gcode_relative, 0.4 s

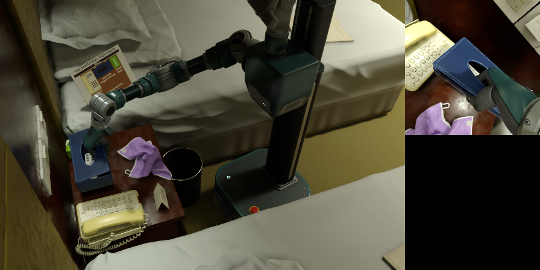R 661 -184 133, -29 4 -96, 95 -10 -29, 2, tips 16 35 123, 22 54 124, 4 50 123, -12 50 120, -27 64 108. Base. Camera 791 814 1212, -34 -60 -72, -87 49 -1

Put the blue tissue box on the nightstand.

G91 G1 X12.4 Y-1.2 Z-13.6 A0.1 B-0.4 C-0.2 S0.0
